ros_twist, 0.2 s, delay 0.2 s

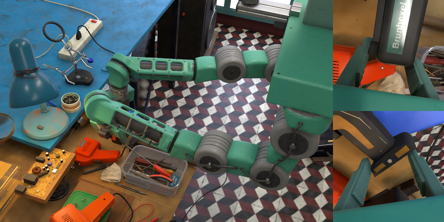R 612 16 38, 5 9 -99, -49 -87 -10, 60. L 559 132 71, -5 -36 -93, -99 12 0, 52. Base. Camera 74 1093 1204, 22 -70 -68, -94 -34 4

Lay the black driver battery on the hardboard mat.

right_twist: {linear: {x: 0.000, y: 0.000, z: 0.000}, angular: {x: 0.00, y: 0.00, z: 0.00}}
right_gripper: {position: 0.060}
left_twist: {linear: {x: -0.010, y: 0.054, z: 0.053}, angular: {x: -0.02, y: -0.01, z: 0.31}}
left_gripper: {position: 0.031}
cmd_vel: {linear: {x: 0.000, y: 0.000}, angular: {z: 0.00}}
